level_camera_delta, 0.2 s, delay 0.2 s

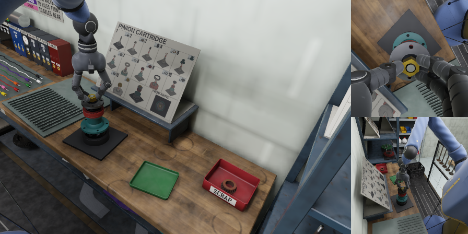R -259 518 807, 0 100 -1, -96 -1 -29, 19, tips 0 -21 175, 15 20 177, -15 20 177. Base. Camera 744, 6 59 81, 99 -11 0

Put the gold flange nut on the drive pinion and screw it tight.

R497500499500587500485t500533483i500473489m500475489 B500500500
